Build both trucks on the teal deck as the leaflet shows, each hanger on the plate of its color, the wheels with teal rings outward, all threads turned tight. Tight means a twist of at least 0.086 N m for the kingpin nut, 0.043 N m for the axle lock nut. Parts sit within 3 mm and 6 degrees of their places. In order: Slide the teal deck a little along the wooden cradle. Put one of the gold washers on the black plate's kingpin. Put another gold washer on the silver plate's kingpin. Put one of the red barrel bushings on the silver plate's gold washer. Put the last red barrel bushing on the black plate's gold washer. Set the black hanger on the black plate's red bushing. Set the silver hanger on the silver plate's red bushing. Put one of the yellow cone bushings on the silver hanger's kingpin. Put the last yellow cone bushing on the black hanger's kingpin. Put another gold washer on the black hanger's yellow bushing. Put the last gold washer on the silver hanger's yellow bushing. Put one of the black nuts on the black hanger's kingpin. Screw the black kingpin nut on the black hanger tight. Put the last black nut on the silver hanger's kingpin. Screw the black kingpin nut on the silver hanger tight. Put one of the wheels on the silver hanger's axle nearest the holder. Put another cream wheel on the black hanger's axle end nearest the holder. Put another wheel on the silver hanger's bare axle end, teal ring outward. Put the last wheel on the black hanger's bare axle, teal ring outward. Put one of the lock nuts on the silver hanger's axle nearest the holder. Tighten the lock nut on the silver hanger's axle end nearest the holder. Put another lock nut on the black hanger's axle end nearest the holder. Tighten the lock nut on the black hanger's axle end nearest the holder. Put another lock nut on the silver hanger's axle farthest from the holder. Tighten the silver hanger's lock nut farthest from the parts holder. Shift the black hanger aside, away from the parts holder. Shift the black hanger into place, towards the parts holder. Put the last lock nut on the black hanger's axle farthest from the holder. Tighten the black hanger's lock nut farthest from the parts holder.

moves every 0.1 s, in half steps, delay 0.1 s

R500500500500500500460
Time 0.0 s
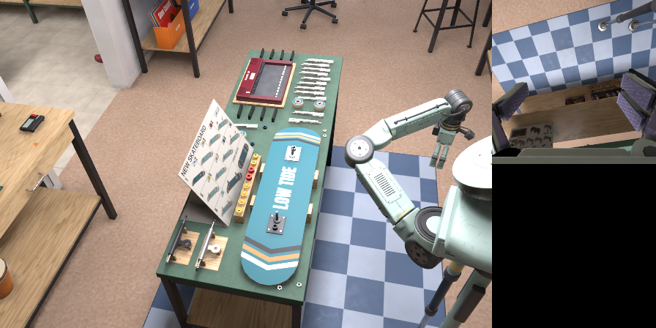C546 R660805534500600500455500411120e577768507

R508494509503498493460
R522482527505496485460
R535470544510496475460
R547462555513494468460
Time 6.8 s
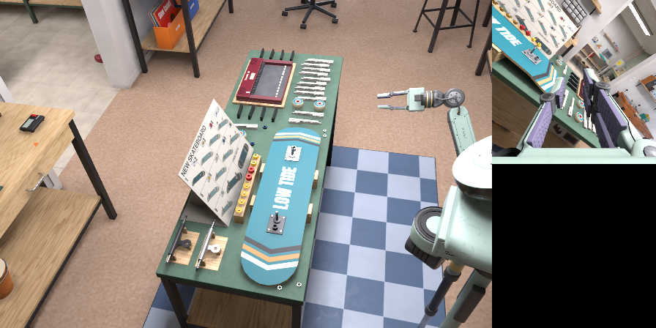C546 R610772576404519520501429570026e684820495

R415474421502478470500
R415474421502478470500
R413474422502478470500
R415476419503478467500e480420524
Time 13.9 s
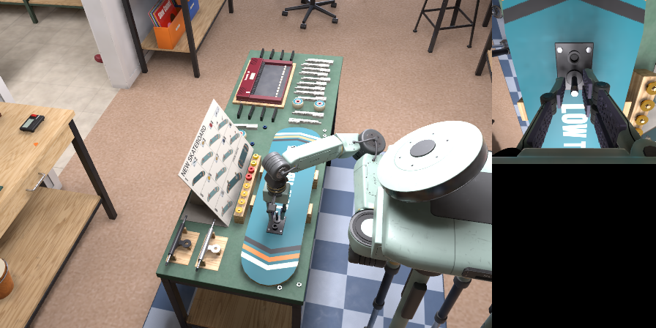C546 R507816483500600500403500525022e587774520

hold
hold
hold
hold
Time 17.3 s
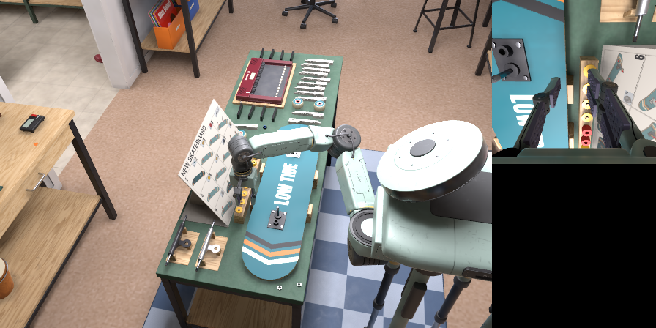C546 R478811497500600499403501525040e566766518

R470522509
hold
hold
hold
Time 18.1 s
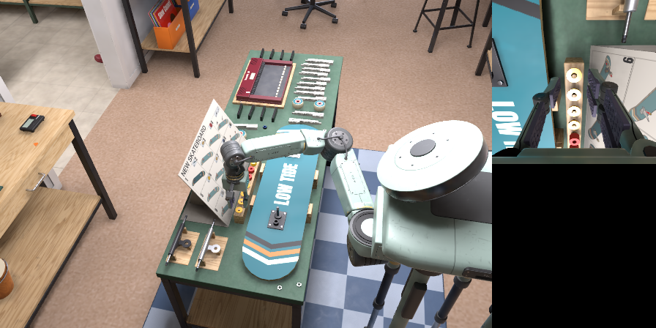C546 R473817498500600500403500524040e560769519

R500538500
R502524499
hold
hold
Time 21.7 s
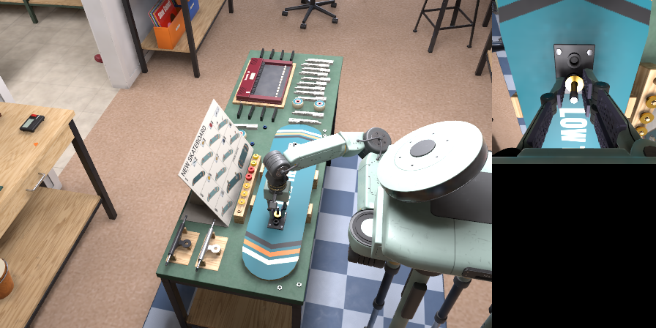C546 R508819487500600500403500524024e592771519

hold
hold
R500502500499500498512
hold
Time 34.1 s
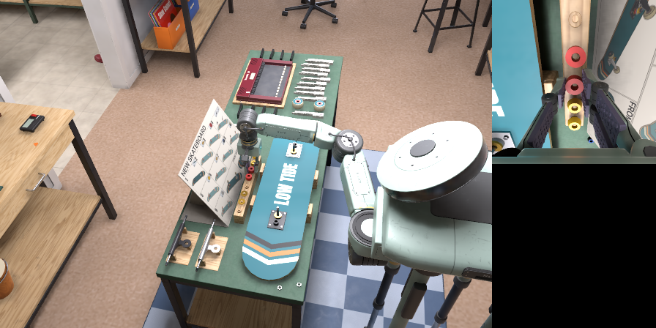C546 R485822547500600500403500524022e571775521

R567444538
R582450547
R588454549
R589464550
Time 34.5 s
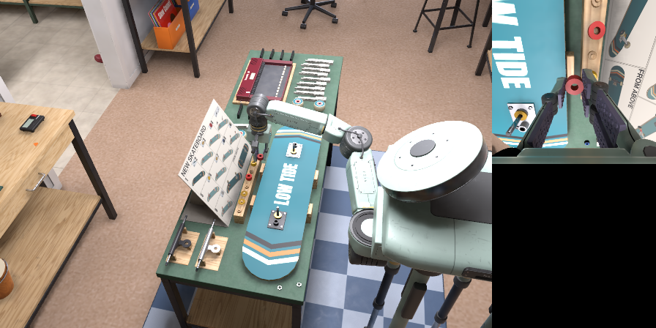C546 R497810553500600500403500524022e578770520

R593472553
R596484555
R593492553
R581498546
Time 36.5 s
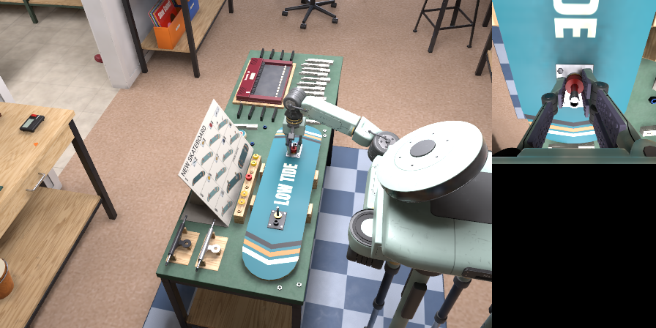C546 R529818568500600500403500524022e601776517

R500500500500500500514
hold
hold
hold
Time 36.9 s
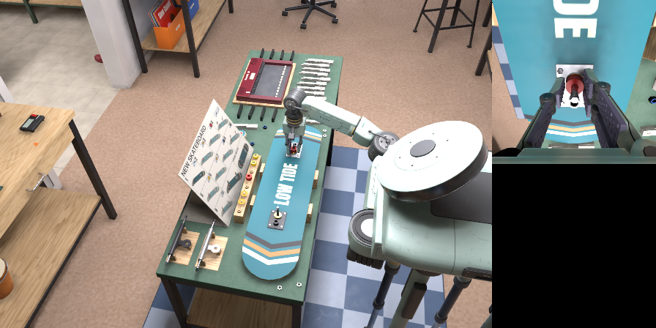C546 R529819568500600500403500524030e601776517

hold
hold
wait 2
R500480500
R500460500
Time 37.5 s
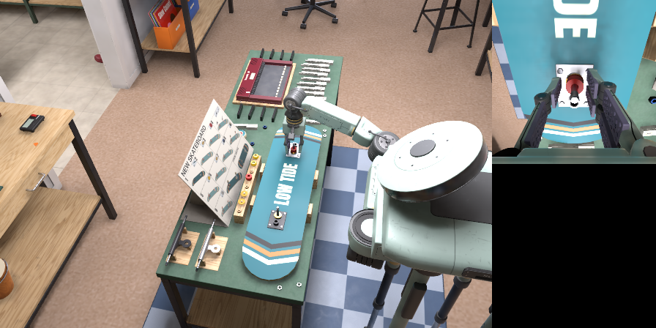C546 R529818568500600500403500524037e601776517

R497446499
R492446495500500500503
R472452482
R449464464
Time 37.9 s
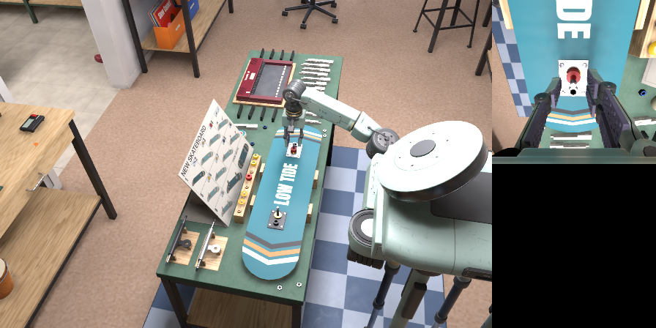C546 R528808567500600500403500524038e599771517

R428482451
R417494444
R413500441
R412502440
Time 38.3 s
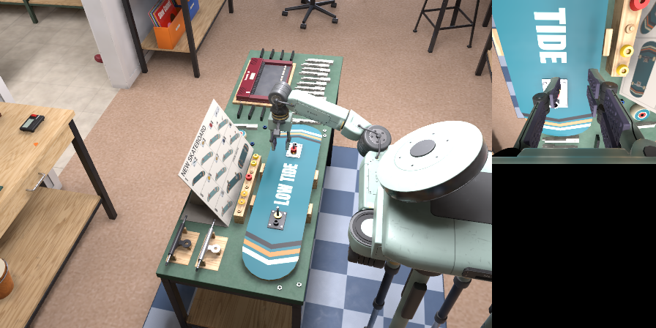C546 R512804557500600500403500524040e592768517

R416506442
R413512441500500500500
R417526444
R422538448
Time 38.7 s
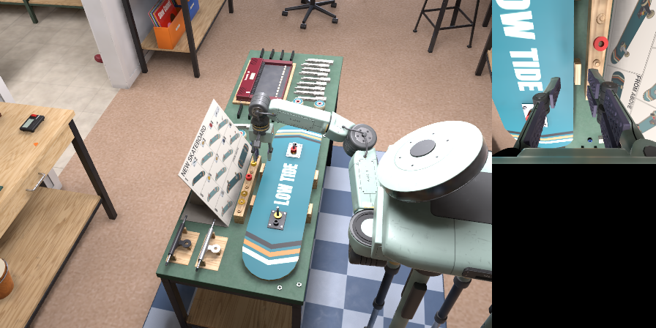C546 R495806545501600500403500524040e580767519

R438542459
R455538470
R478522483e484502501
hold
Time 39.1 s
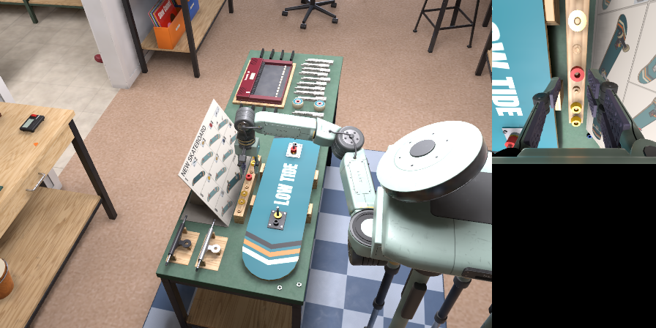C546 R483814537501600500403501524040e570769520

R500498500
R501500502
R501504502
R499520503
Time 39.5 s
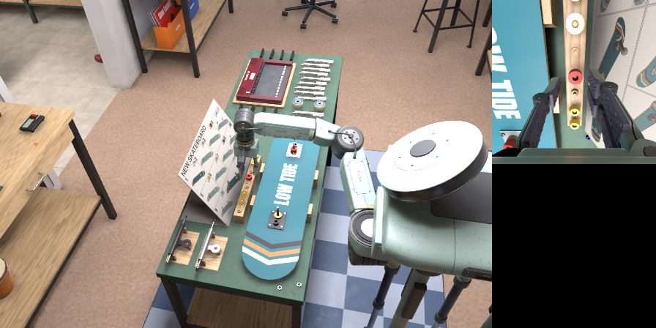C546 R482814536500600500403500524040e570769519

R499536506
R499544506
R499540503
R500524500
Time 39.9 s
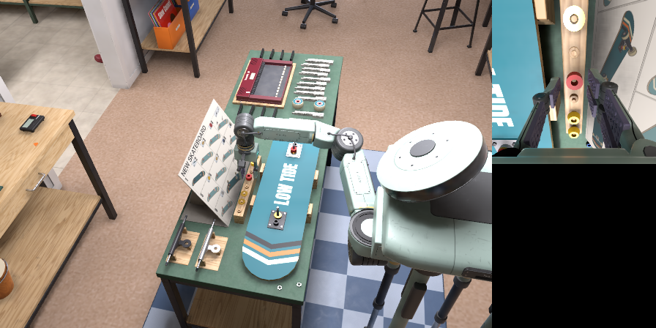C546 R482821537500600500403500524040e570772520

hold
hold
R500500500501500502473
hold
hold
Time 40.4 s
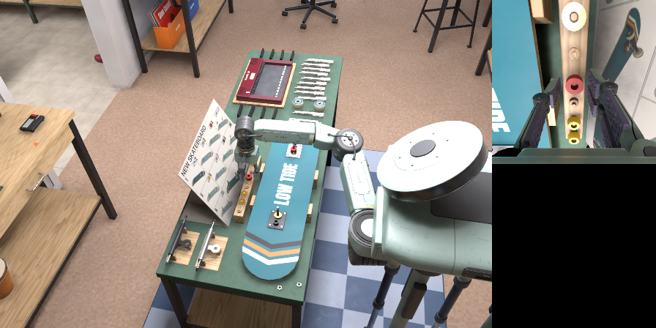C546 R482823537500600500403500524039e571773521

hold
hold
hold
hold
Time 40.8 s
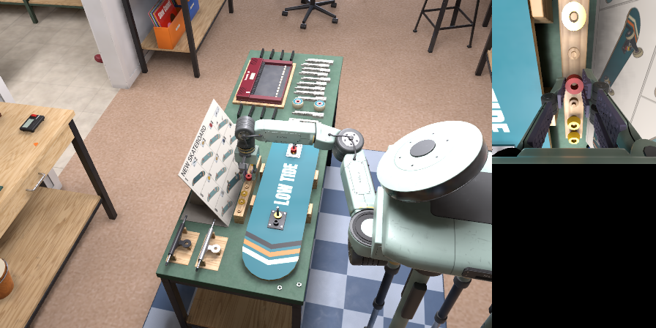C546 R482823537499600501403499524023e571773521

hold
R504476495
R508452486
R524438459
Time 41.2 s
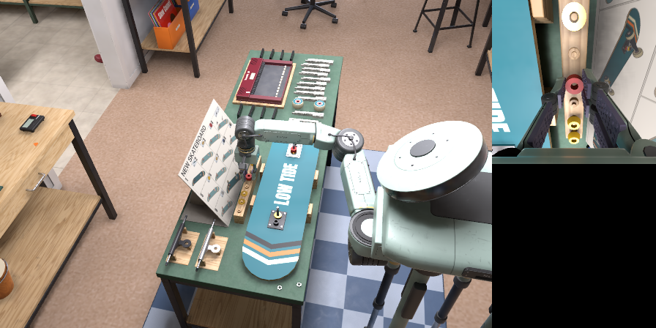C546 R483822537500600500403500524023e571773521

R542444431
R553448415
R553456412497500499500
R555464408
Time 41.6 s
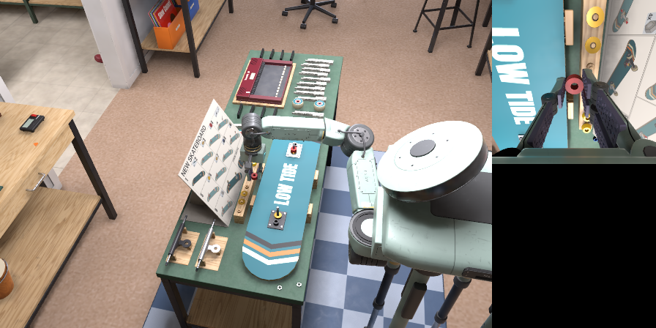C546 R490810525499600501403499524023e579766518

R558472404
R558484402
R557492403
R551498416
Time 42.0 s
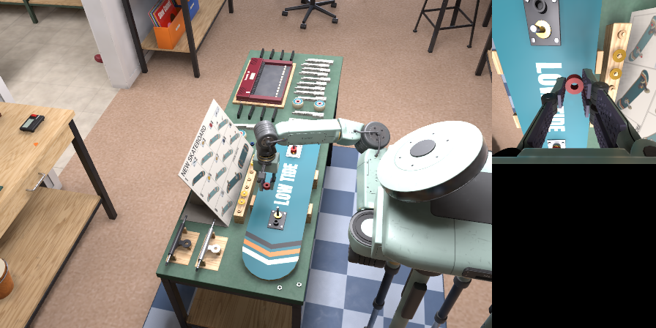C546 R501804506499600501403498524023e590761515

R539500435e524504497
R523502462e511510502
hold
hold
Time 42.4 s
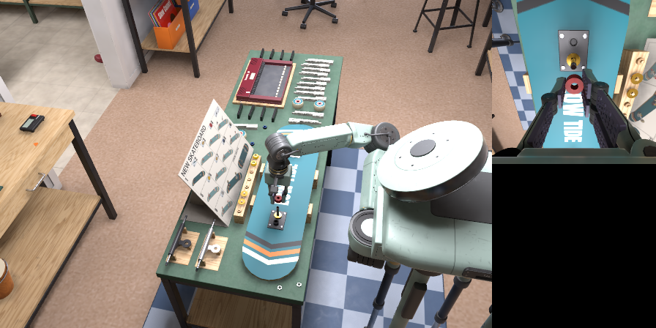C546 R509804492499600501403499524023e595761514

hold
R496508486
R493518474
R493522478
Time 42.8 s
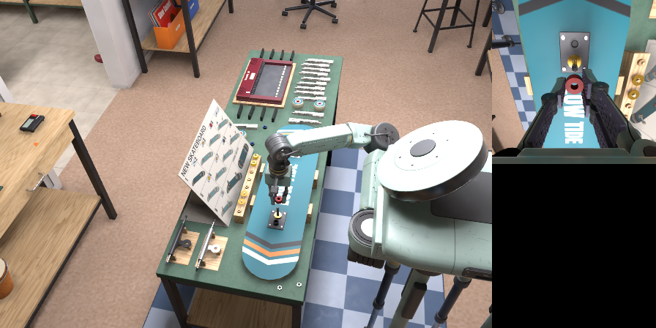C546 R509804491499600500403499525023e595761514

R496522490
R499534498
R500548500
R500550500
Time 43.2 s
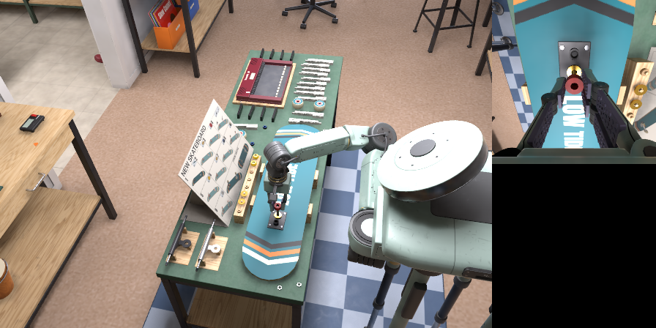C546 R508810488500600500403500524023e594763515

R500542500
R500526500
hold
hold
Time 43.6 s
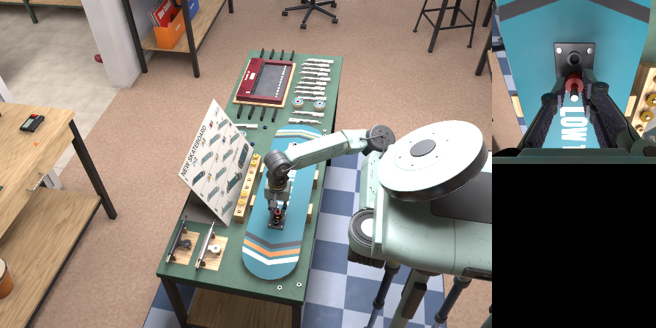C546 R508818488499600500403499524023e594767517

R500500500500500500514
hold
hold
hold
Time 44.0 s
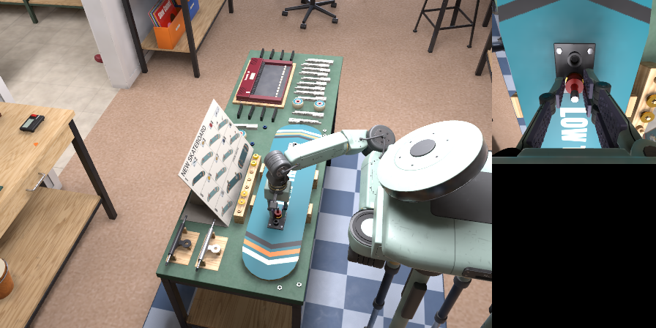C546 R508819488499600500403499524031e594767517

hold
hold
R500478500
R500456500
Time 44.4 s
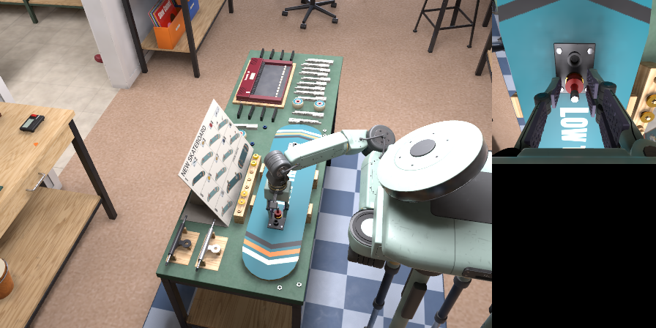C546 R508818488499600500403500524037e594767517

R499442498
R496442493
R479456471
R455474451e427492508
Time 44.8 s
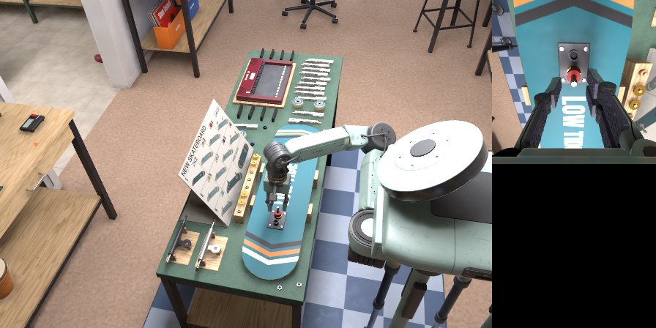C546 R508807487499600500403499525037e593762515

R425496453e399502512
R403510469
R392516483
R389516485
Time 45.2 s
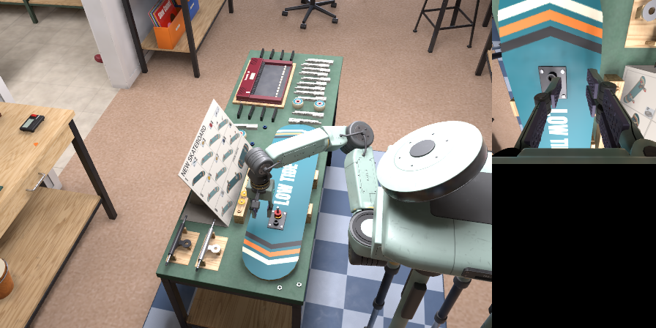C546 R491806478500600500403500524037e575761516

R391516489
R388518488
R389518490
R389516490
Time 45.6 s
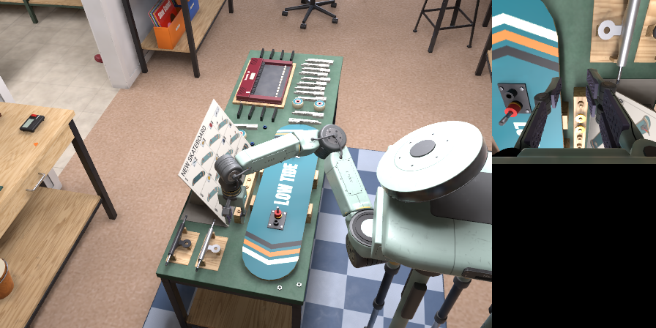C546 R469809476501600500403501524037e552760513

R389516490
R389518490501500502500
R389518490
R387518489
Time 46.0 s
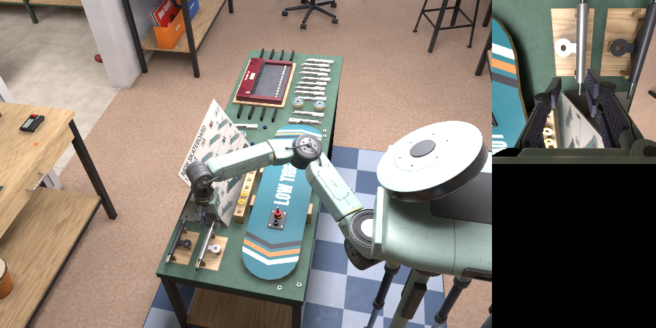C546 R446813473501600500403501524037e532763506

R389518490
R395516491
R410514493
R427512494
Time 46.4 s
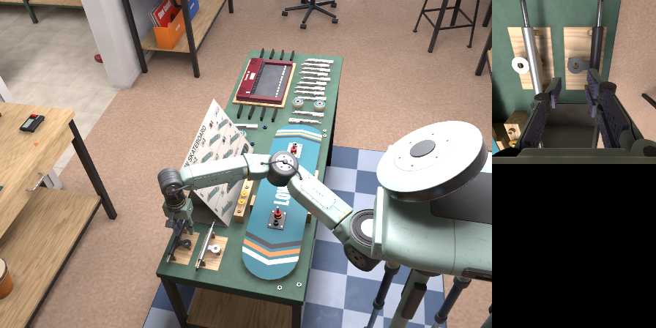C546 R424816471501600499403501524037e512768492

R460508500
hold
R498500504
hold
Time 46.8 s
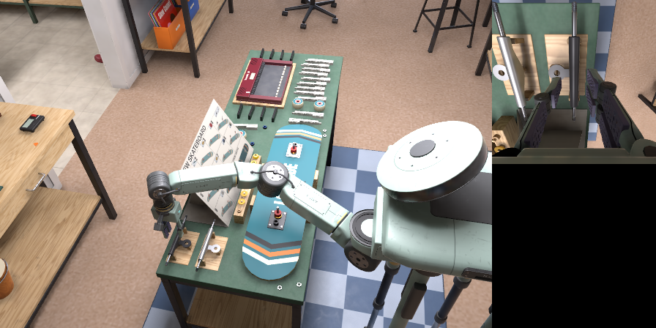C546 R416817470500600500403500524037e504771484

R500500500
hold
hold
R499522503500498500500
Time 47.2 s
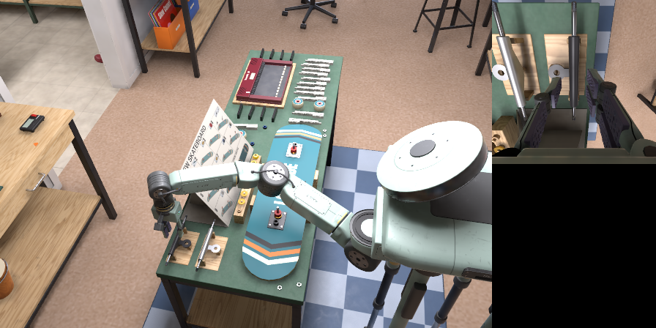C546 R416817470500600500403500524037e505771484

R500544504
R502554506499498498500
R502546503
R500528500
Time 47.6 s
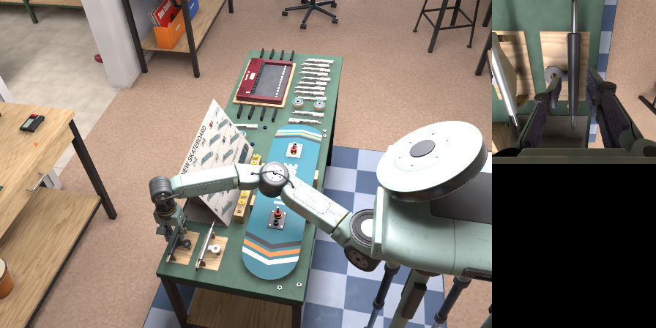C546 R417825471500600500403501523037e505774486

hold
hold
R500500500500500500473
R500500500
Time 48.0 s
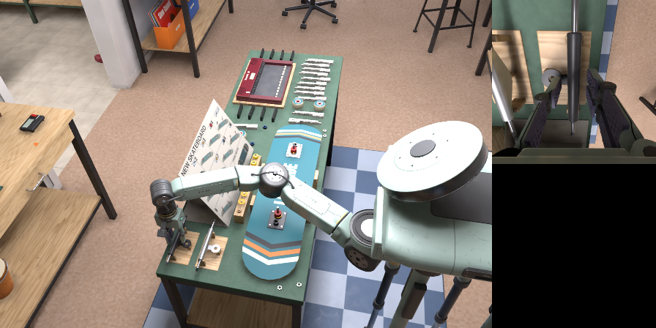C546 R417827471500600500403500523037e505775487

hold
hold
hold
hold
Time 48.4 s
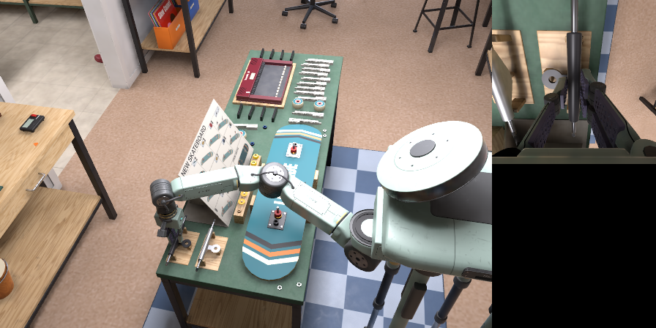C546 R417827471500600500403501523018e505775487

hold
hold
R502474499
R507448493
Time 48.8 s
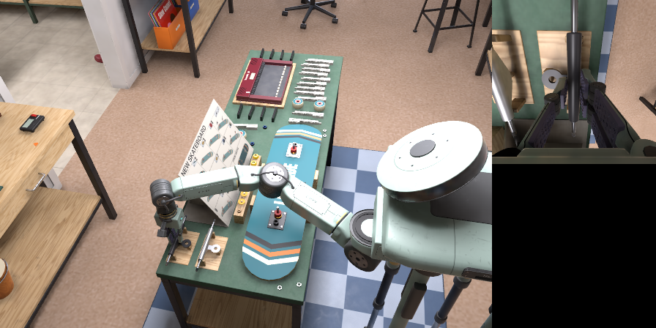C546 R417827471501600500403501523017e505775487

R528424480500496500500
R551420468500490500500
R573428466500480500500
R583446471500468500500
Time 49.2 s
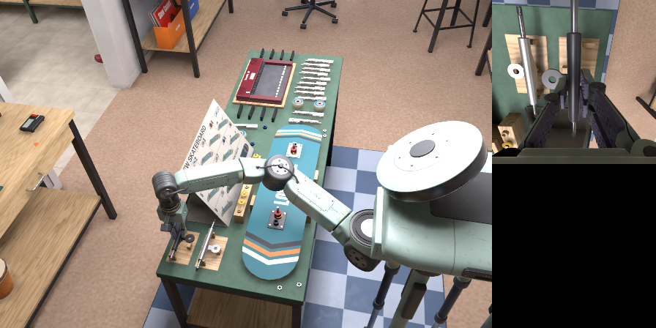C546 R424812466500600500402500518017e509768488

R587464480499462498500
R584474487499460498500
R579482490499460498500
R577484491499458498500
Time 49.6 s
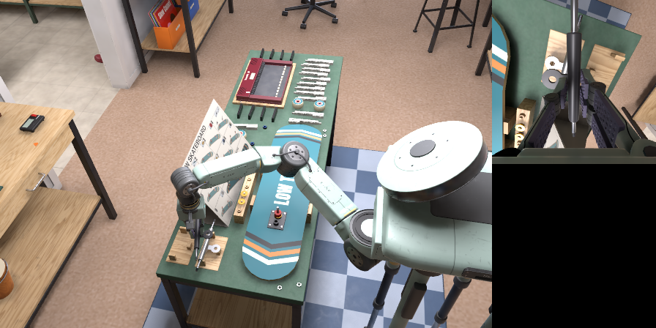C546 R441805462499600500400499492017e521763498

R577486491499460498500e552492533
R578486493499460498500e553492531
R578486493499458498500
R575486495499460498500
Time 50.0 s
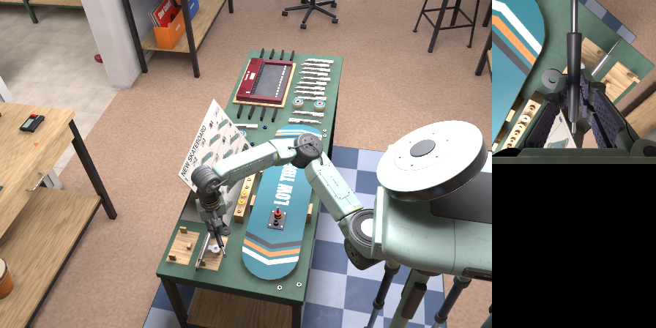C546 R457802460499600500407499463017e532761505

R574488501499460498500
R574488505499458498500
R570490513499460498500
R568492521501460497500
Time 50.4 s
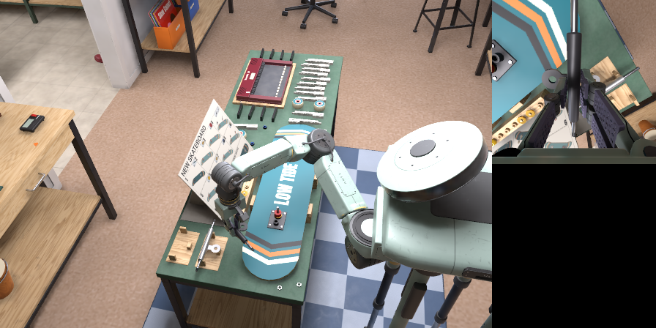C546 R472800461499600500421499438017e542763511

R567496531500460500500e558516525
R564496538500460500500e572502521
R562498546499458498500e574506520
R559498548501460497500e573504515
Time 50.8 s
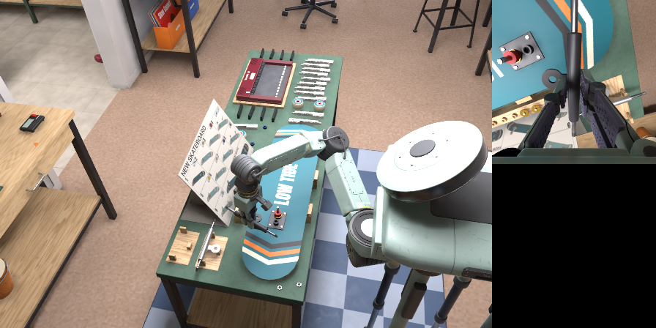C546 R486799467499600500442499418017e555765516

R558500551499460498500e579504512
R558498551500460500500e583500507
R551498543500466500500e574498501
R537500533502474499500e552502500
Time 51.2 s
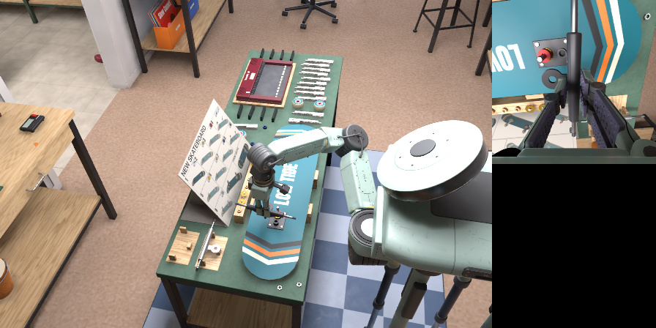C546 R498799478499600499468499405017e572767519

R521500518502484499500e524504501
hold
hold
R500500500
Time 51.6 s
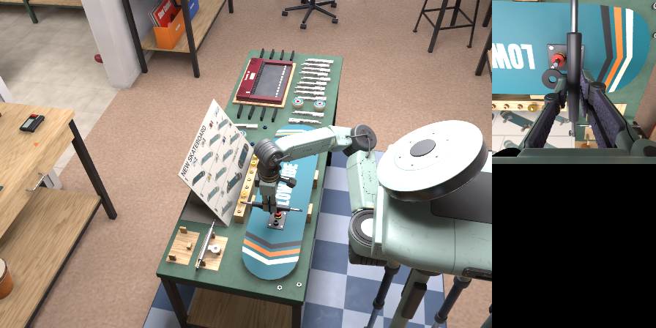C546 R502799481500600500477500403017e579767519

R503500501
R514508496500502500500
R524518489500504500500e530492495
R521522492e534482490
R511520495e525484491
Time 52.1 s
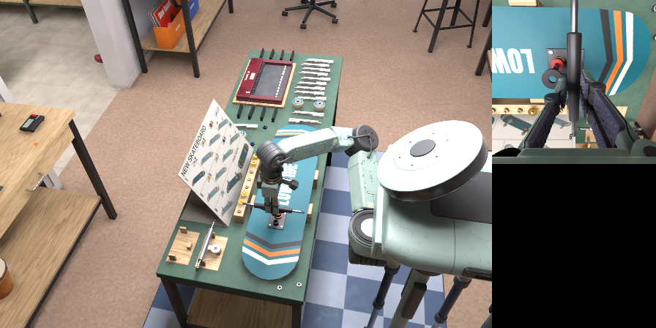C546 R504801480500600500476500403017e581767519

R503524498e512498497
R502530499
R500534500
R500532500
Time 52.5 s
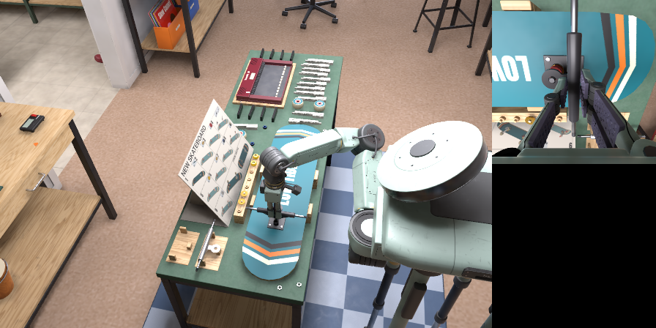C546 R506807479500600500476500403017e585766518

R500520500
hold
hold
hold
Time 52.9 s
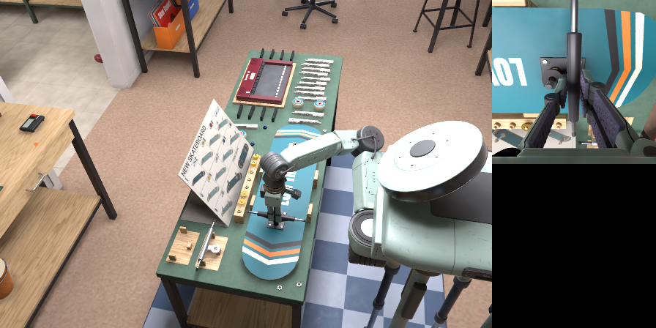C546 R506811479500600500476500403017e585769519

R500500500500500500510
hold
hold
hold
hold
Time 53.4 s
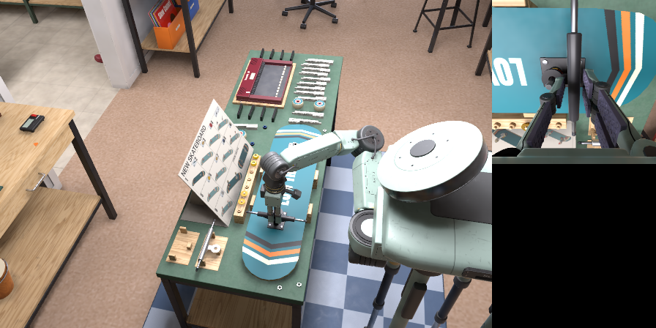C546 R506811479500600500476500403027e585769519

hold
R500478500
R494458499499504498500
R478454495500514500500
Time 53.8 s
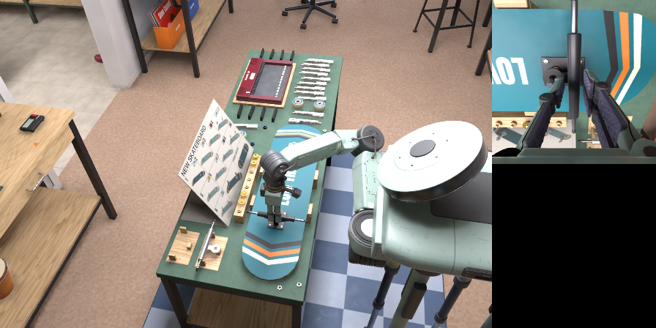C546 R506808479500600500475500403027e585768519

R461466491500526500508e467454485
R453484489500534500500e460458485
R448496488500538500500e449482494
R448506488500538500500e442502501
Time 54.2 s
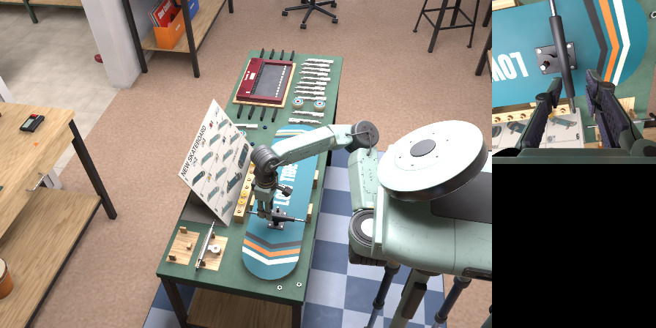C546 R498803477501600500457500410036e579760516

R445510488500538500500e444498498
R446510487501538502500e450488492
R449512487501538502500e451498493
R448512488501538502500e447512498
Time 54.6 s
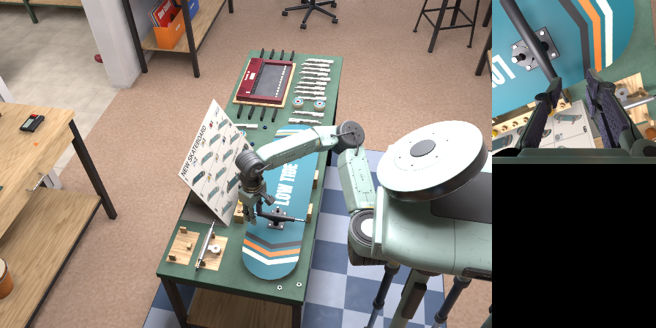C546 R487804475501600500434500425036e567759515

R448516488500538500500e447510495
R448516488500538500500e451498491
R449514487501536502500e452504492
R448514488501536502500e446518494
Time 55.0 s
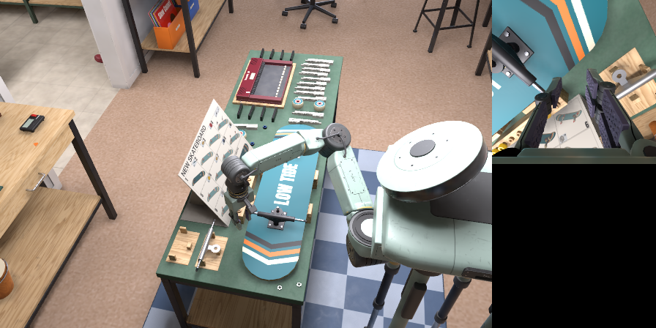C546 R476807472501600500416501446035e556760514

R448516488498538501500e450516492
R448516488500538500500
R449514487501538502500
R448514485501538502500
